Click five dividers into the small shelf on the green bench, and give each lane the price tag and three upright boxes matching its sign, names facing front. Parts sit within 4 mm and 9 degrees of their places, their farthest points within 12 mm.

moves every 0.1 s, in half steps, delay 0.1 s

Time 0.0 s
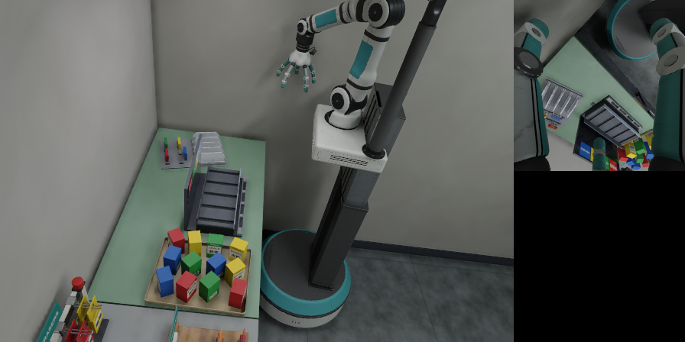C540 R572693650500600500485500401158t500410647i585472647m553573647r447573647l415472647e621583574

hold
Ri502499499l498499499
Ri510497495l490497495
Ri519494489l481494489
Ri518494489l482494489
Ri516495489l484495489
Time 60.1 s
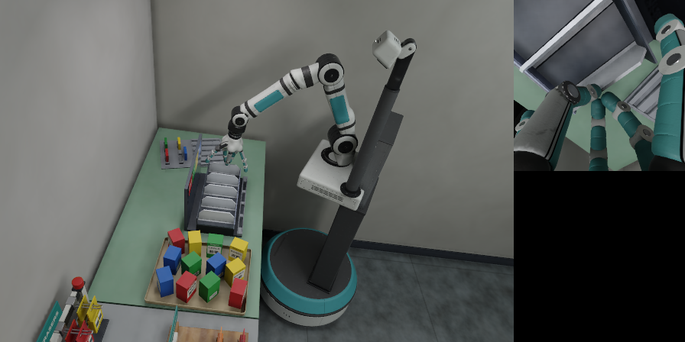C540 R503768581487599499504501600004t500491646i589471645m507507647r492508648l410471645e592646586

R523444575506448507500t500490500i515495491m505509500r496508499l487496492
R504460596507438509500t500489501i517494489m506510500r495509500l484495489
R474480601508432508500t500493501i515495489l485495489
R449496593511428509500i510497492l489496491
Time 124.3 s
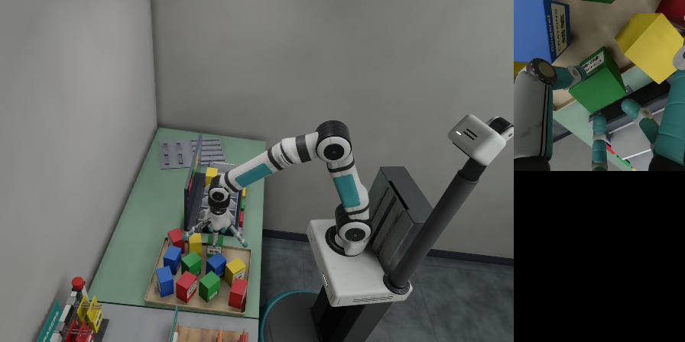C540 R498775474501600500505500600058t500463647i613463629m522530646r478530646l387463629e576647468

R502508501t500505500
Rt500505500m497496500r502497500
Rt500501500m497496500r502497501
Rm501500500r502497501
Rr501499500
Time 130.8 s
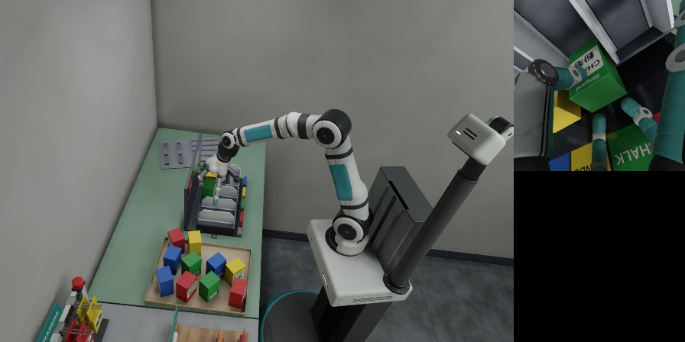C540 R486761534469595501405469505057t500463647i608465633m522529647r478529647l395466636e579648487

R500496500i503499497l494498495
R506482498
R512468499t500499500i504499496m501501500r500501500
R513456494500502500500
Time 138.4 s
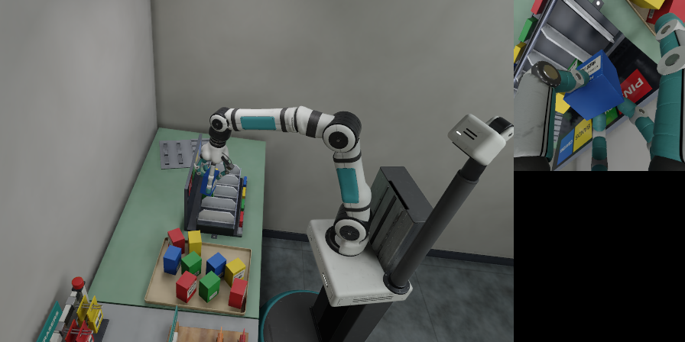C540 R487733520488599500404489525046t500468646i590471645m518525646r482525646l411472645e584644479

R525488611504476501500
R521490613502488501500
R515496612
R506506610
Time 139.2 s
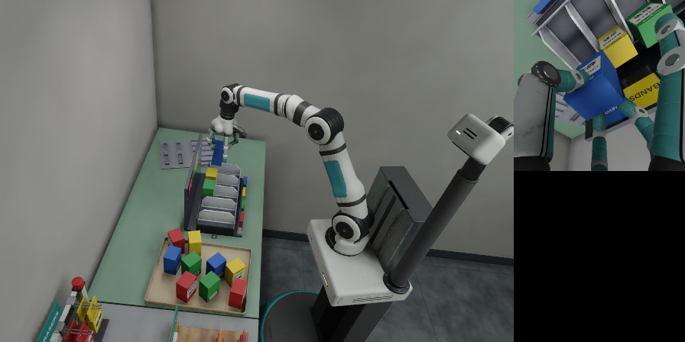C540 R492736565488599500401488504046t500468646i590471645m518525646r482525646l411472645e575655499

R497550513
R501526502
hold
hold
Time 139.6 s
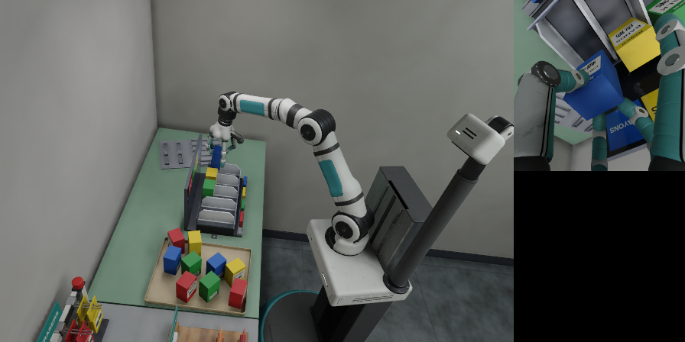C540 R491747570488599500401488505046t500468646i590471645m518525646r482525646l411472645e572659504

hold
hold
R503498495
hold
R503496495
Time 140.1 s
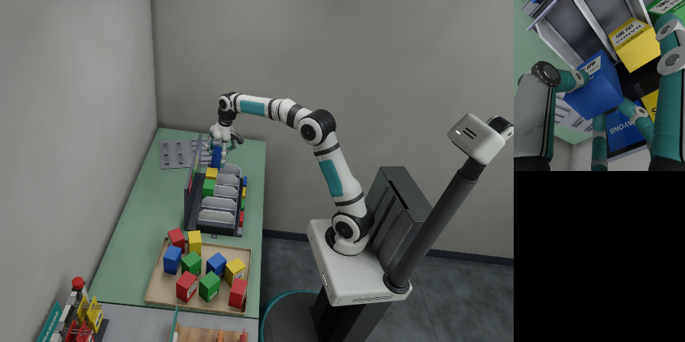C540 R491747570488599501401488505046t500468646i590471645m518525646r482525646l411472645e572659503

hold
hold
hold
R502518501501500502500t500507498m498495499
R504542505501500504500t500506498m498496499r502495498
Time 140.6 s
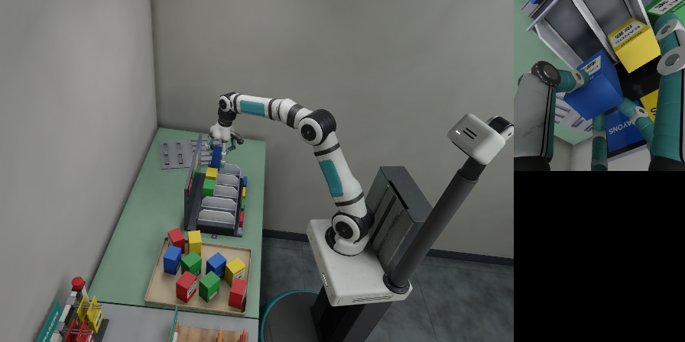C540 R491747570488599501401488505046t500468646i590471645m518525646r482525646l411472645e572659503

R501558504t500505498i501500499m499497499r501496498l498499499
R498558501499500502500t500504499i503499498r500497499l496498498
R498548499t500503499i505498497m500498499l494498497
R499534498i507498496r500498499l493498496
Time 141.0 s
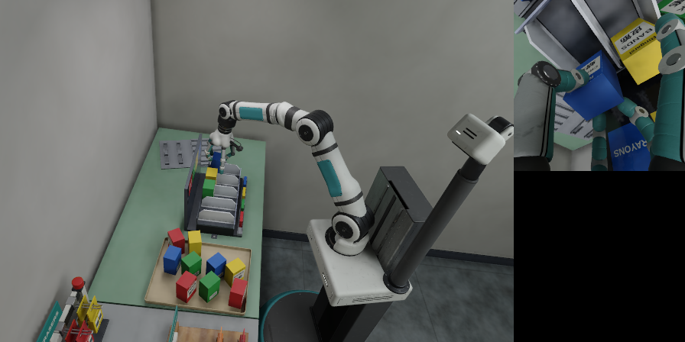C540 R490757571486599500401486505047t500468646i591470644m518525647r482525646l410471644e570662505

R499516498i507498496m500499500l493498496
Rt500503499i506498496l493498496
Ri505498497l494498497
Ri504499498
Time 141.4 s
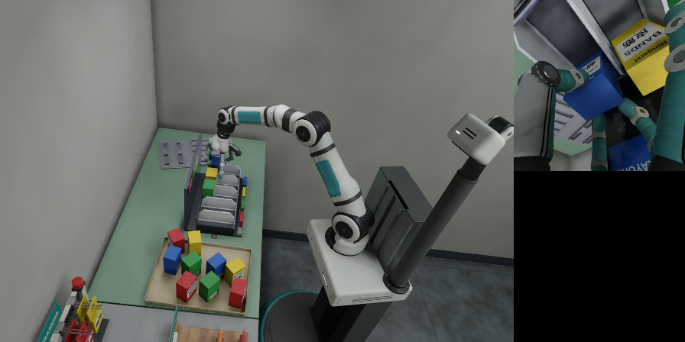C540 R490762570486599500401486505048t500467646i598468640m519526647r481526646l402468640e569663506

Rt500502500r500498500
R502498499t500501500i499501501m500499500r500499500l502501501
Rt500499500i497501502m500501500r500501500
R502498499i497501501m501501500l502501501
Rt500499500m501501500r499501500
Rt500499500m501501500
R501498498501500502500t500498500m502502500r498502500
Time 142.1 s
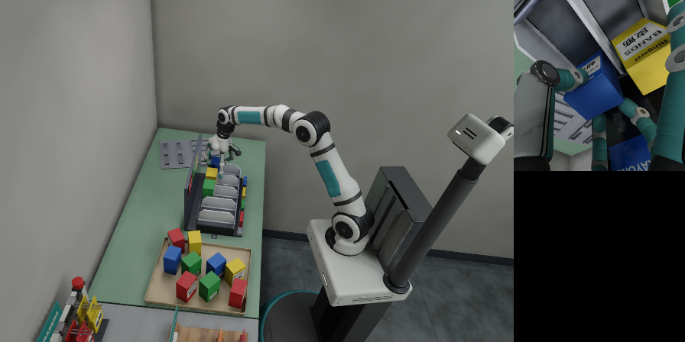C540 R489762571486599500401486505051t500466647i598468640m519527647r481527646l400468639e569663507

R501496498502500506500
R504494499501500512500m501501500
R504494499502500514500i501499500l499500499
R504494499501500512500i503499499m501501500l498499498
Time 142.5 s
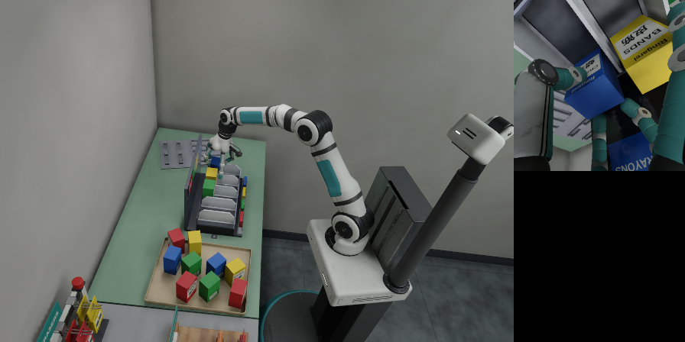C540 R489762571480598501402480504055t500464647i599468639m521529647r479529646l400468639e570662506

R502496499501500510500
R502494499501500510500i502499499l498499499
R499494498501500510500
R495494497500500508500i501500499l498499499
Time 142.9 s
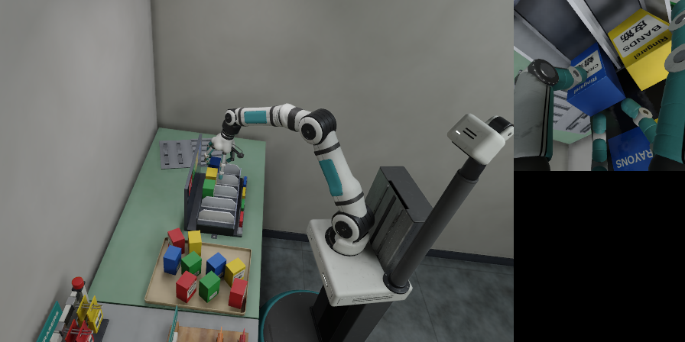C540 R489761571472596502404472504056t500464647i602467638m522530647r479529646l398467638e573659505

R493496498500500506500i504499497l496498497
R492496500i507498494l493498495
R496498499i508497494l492498494
R499496498i507498495l494498495
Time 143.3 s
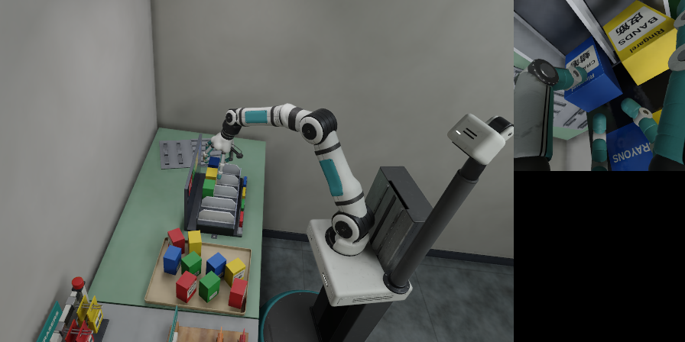C540 R487761571469595502405469504056t500464647i607465634m522530647r479529646l392465634e573659505

R508484498l497499497
R512468497
R512460492i501499499l498499498
R510460485t500499500i502499498r499501501
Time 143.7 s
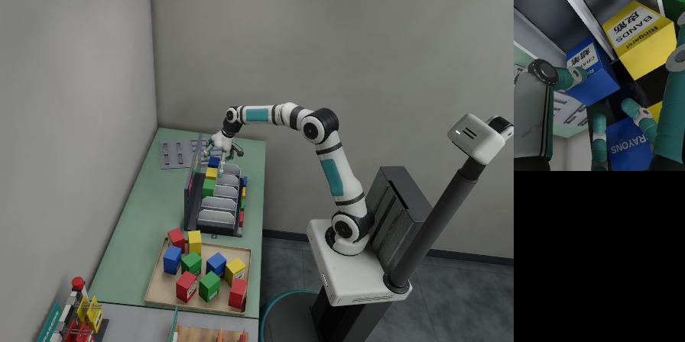C540 R488757571469595502405469504056t500464647i611464631m522530647r479529646l390465632e574658504

R506472463501498498500
R501484437501496496500r499501500
R499496413500494494500
R499500399502492491500
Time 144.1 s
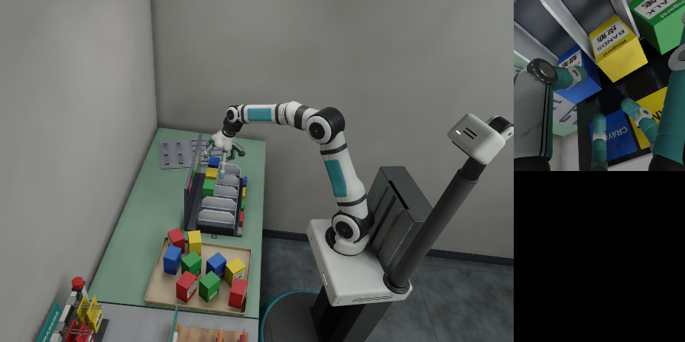C540 R489753561471596501404471503058t500463647i613463629m522530647r478530647l387463629e577654499

R501502392502492491500
R505504391501492489500
R507504392501492489500
R507504392501490489500
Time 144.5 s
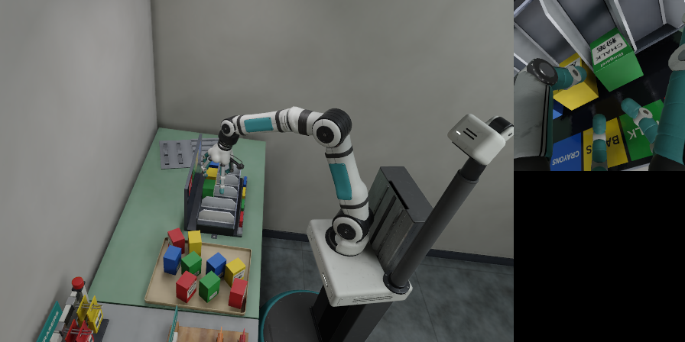C540 R489754538478598502402478496058t500463647i613463629m522530647r478530647l387463629e579649489

R510504393501490487500
R510504393499490488500
R510504393499490488500
R508506394499490490500
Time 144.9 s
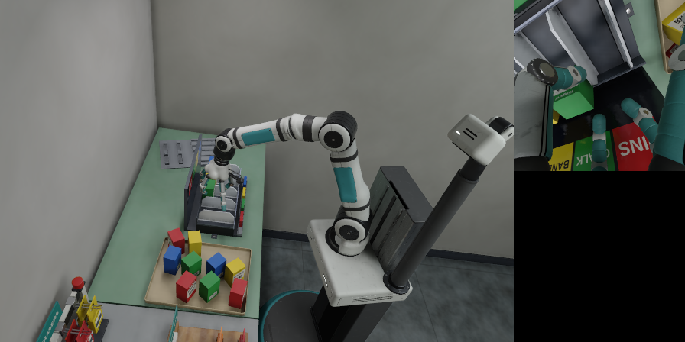C540 R490755516486599501402486489058t500463647i613463629m522530647r478530647l387463629e582646480

R500508394499490490500
R492514396499492490500
R476520401499492490500
R464526406499492490500
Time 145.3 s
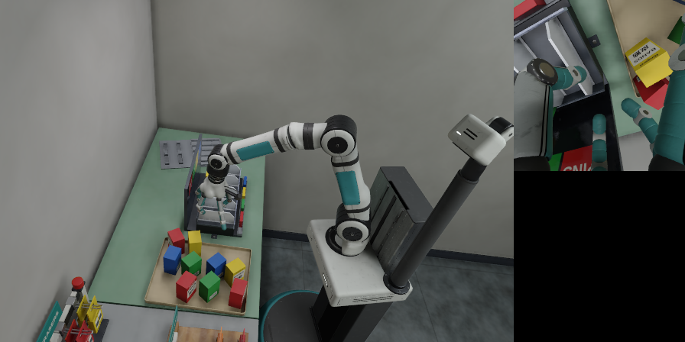C540 R490758493494600501402494483058t500463647i613463629m522530647r478530647l387463629e581645473

R456534415498492492500
R454536426498494494500
R464532444499496496500
R477526463
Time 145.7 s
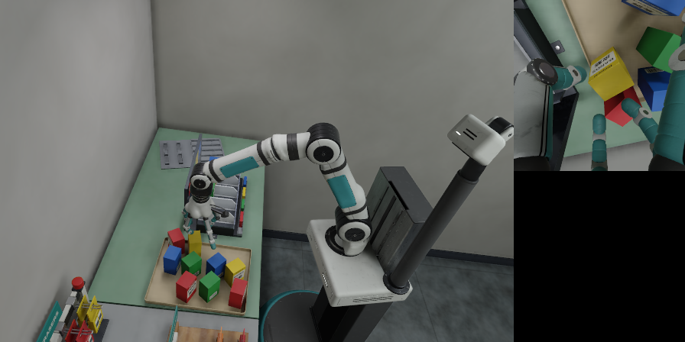C540 R480765476500600501402500478058t500463647i613463629m522530647r478530647l387463629e570650469

R489516484
hold
hold
hold
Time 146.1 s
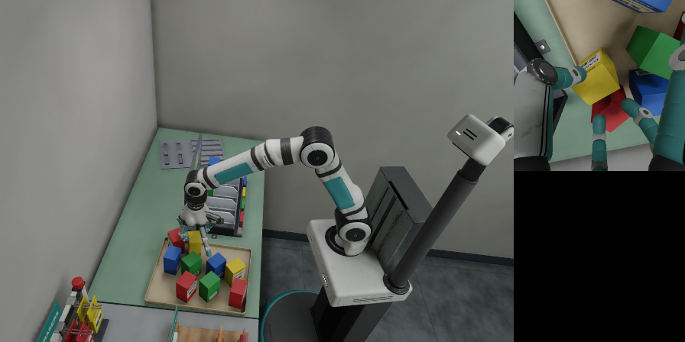C540 R478768472500600501403500478058t500463647i613463629m522530647r478530647l387463629e565653467

hold
hold
R501498504
hold
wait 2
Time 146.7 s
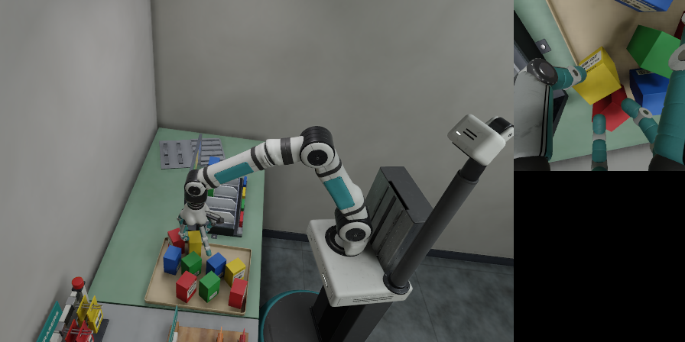C540 R478768473500600500403500478058t500463647i613463629m522530647r478530647l387463629e565653467

R502516501
R500532500
R500538500500502500500
R500532500t500502500m498498500r501499500
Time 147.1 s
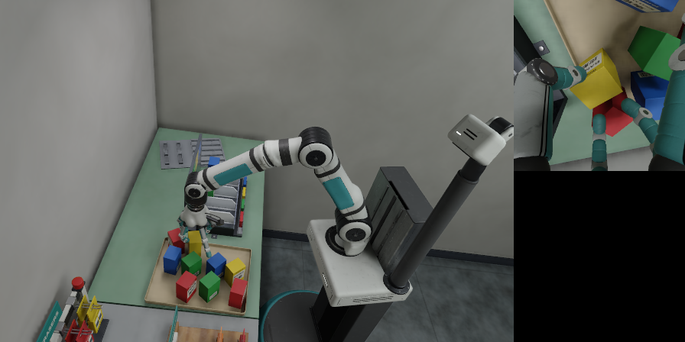C540 R478772473500600500403500478058t500463647i613463629m522530647r478530647l387463629e564654467

R502520501t500505500m496495500r503496500
R502508501t500505500
Rt500505500m497495500r503496500
Rt500501500m499499499r501499500
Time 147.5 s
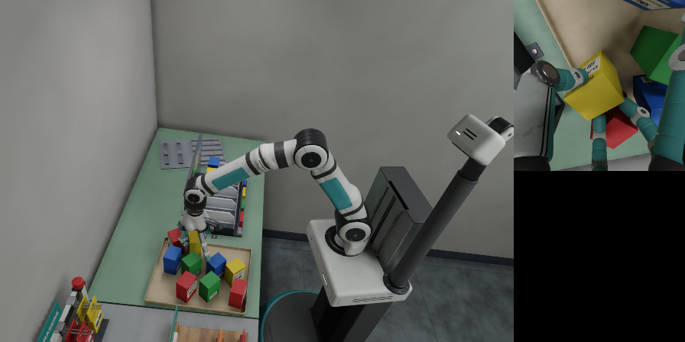C540 R477776472500600500402500478051t500467647i613463629m519527647r480528647l387463629e562656468

R502500501t500503498i499501501m498497498r501498499l501500501
Ri497501503l503501502
Rt500504499i497501503m498496499r502497499l504501503
Ri497501503l503501503
Ri497501502l505502504
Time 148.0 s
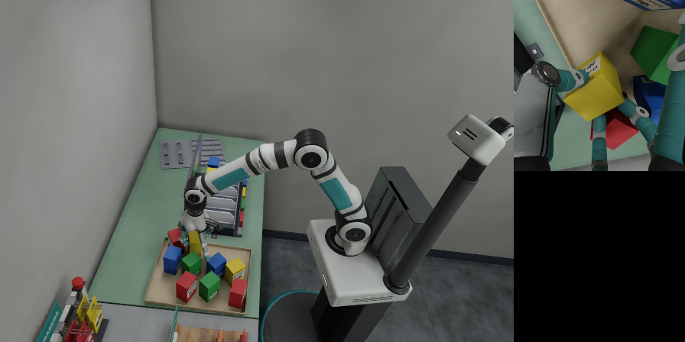C540 R478777472500600500402500478049t500468646i610464632m519526647r481527646l391464632e561656468

hold
R502496501t500505498m497496498r502497499l503501502
R502474501t500508497i494502504m495493497r504494498l505502503
R504448507t500510496m494492497r505493497l506502504
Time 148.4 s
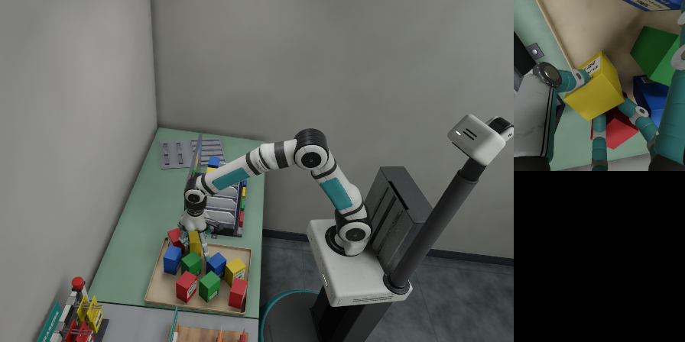C540 R478776472500600500402500478048t500468647i607465634m518526647r481526646l395466636e562656468

R512422522i494502504l506502504
R521410538i494502504m495493497l506502504
R535410551i494502504l506502504
R548420561i494502504l507502504
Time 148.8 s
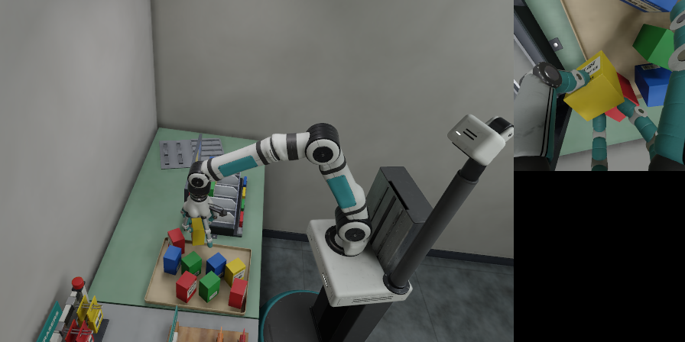C540 R481760478500600500402500478046t500469646i600468639m518525647r482526646l402468640e569650469

R558430567i494502503l507502504
R564436572i494502503
R565446577499500498500i495502503l504501502
R562456582
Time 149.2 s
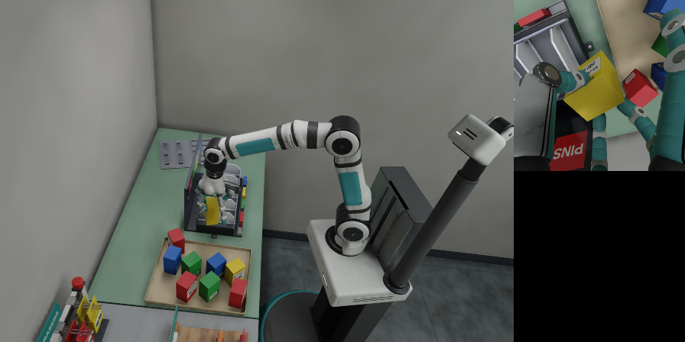C540 R495744494500600500402500478046t500469646i592470643m518525647r482526646l410471645e586643472

R553468593500502500500i497501502r504494498
R545476602501504502500
R532486607502510506500
R522496610501516512500
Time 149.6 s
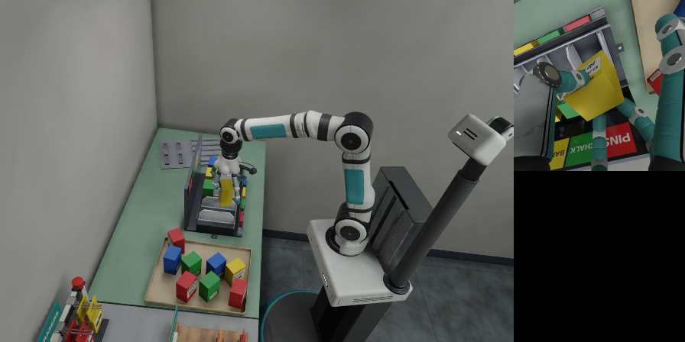C540 R503739512498600499402498480046t500469646i590471645m517525647r481526646l411471645e592641474

R517506612500520515500
R512512611500522516500
R505518607500522515500m496492497
R501524599500520515500
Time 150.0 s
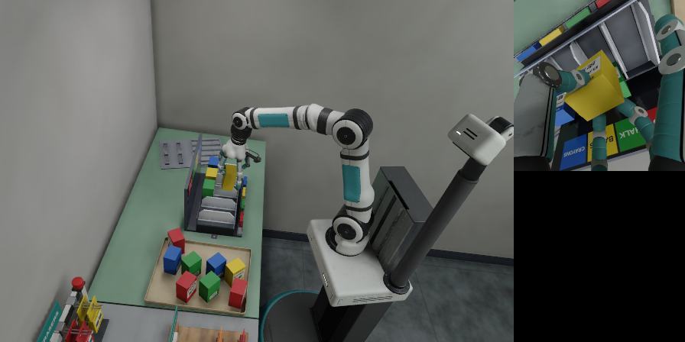C540 R506741536488599500401488495046t500469646i589471645m517525647r481526646l411471645e592642480

R499528577499514511500
R499526550500508508500
R500514523
hold
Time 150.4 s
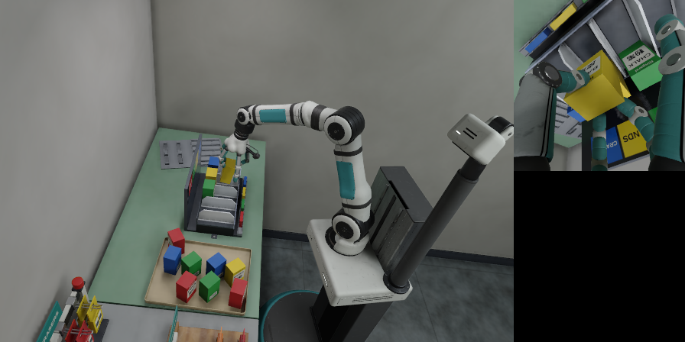C540 R505747551481598500402481504046t500469646i589471645m518525647r482526646l411471645e588645488

hold
R501498498
hold
hold
R501498498
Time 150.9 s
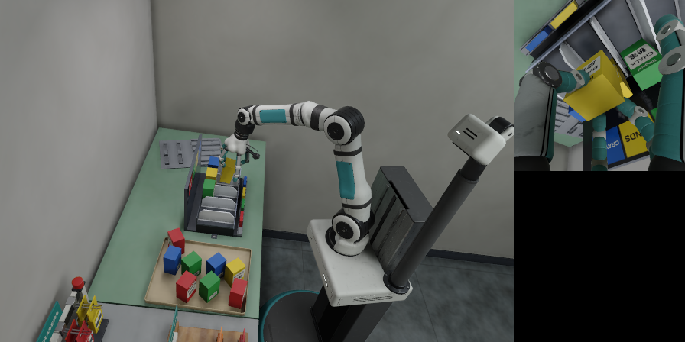C540 R505747551481598501402481504046t500469646i589471645m518525647r482526646l411471645e588645489

hold
R503498497
hold
hold
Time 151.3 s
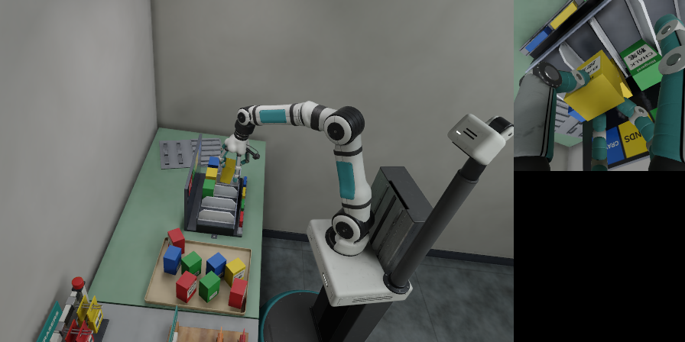C540 R505747550481598501402481504046t500469646i589471645m518525647r482526646l411471645e588645488

hold
R496520501500504500500t500507498m497494498r502495498
R492542502500508500500t500506498m498495498l499500500
R490558501t500505499i502499499m499496499r501496499l497499499
R490560501t500505498i505498498r501497499l495499497
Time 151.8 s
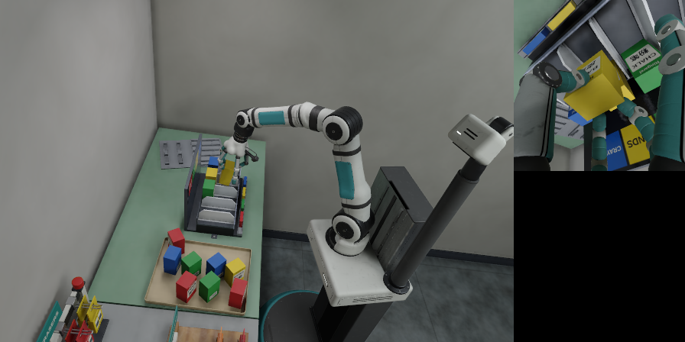C540 R504751551481598501402481507047t500468647i589471645m518525647r481525646l411471645e586646490

R492550500500502500500t500505498i507498496m499497499r501498499l494498497
R496534499t500505498i507498496l493498496
R499516498i506498496l494498496
Rt500504499i506498497m499497499r500497499l495498497
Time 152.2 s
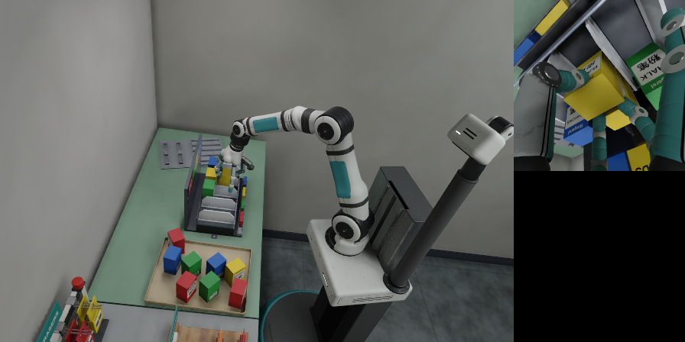C540 R502762551481598501402481508047t500468647i595469642m518525647r481526646l404469642e581649493

Ri505498497l496499497
Rl496499497
Rt500503499m499498499r500498499l498499499
R500500500t500501500i499500500m500499500r500499500l500500501
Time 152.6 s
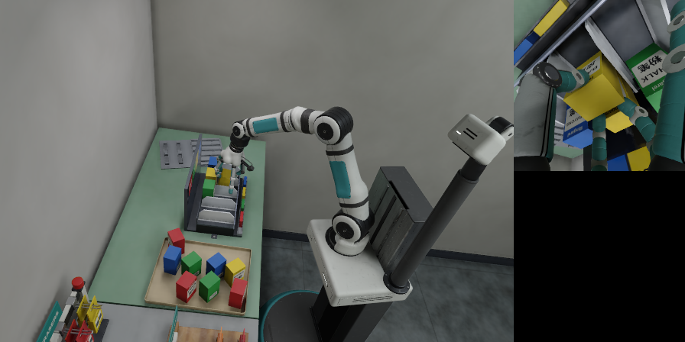C540 R502762551481598501402481508048t500468647i602467638m518525647r481526646l399467638e581649493

Rt500499500m501500500r500501500l502501502
Rm501500500l503501502
Rt500499500m501501500r499501500l500500499
Rt500499500m501501500l501500500
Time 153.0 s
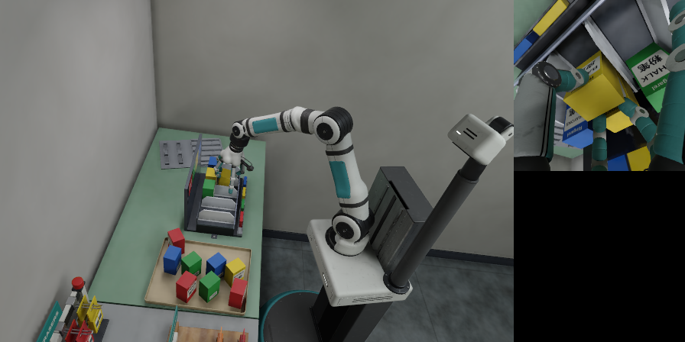C540 R502763551481598501402481508050t500467647i601467639m519526647r481527646l399467639e581650493

Rt500497500m502503500r497503500
Rm502503500
Ri502500499r499502500l498499499
Ri506498496r500500501l493498495
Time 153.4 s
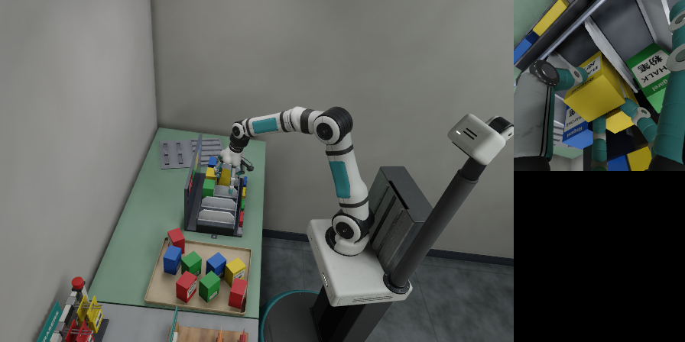C540 R502763551481598501402481508055t500464647i601467638m520529647r479529646l400467639e581650493

Ri508498494r500499500l491497493
Ri507498494
hold
hold
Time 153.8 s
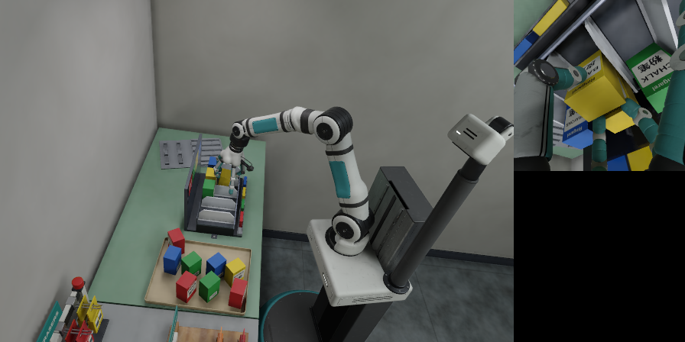C540 R502763551481598501402481508057t500464647i607465634m521530647r478529647l392465634e581650493

R501498498501498502500i501499500
R502496499502496506500
R501494502501494510500
R498494501501496512500
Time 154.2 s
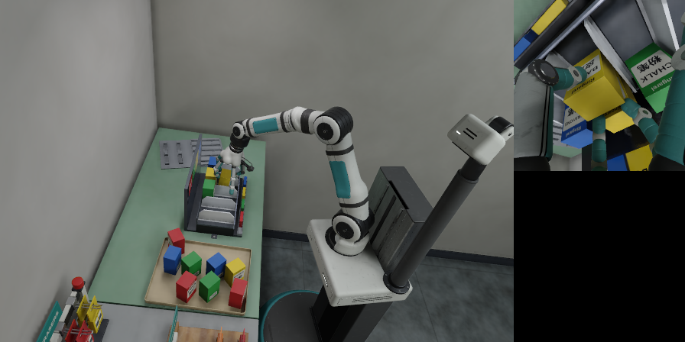C540 R502763551479598502402479507057t500464647i611464631m521530647r478529647l391464632e582649493

R494494502501498510500i500500499l499500499
R492494500500500508500i502500498l498499498
R489496499500500508500i503499497l498499498
R491498498l498499498
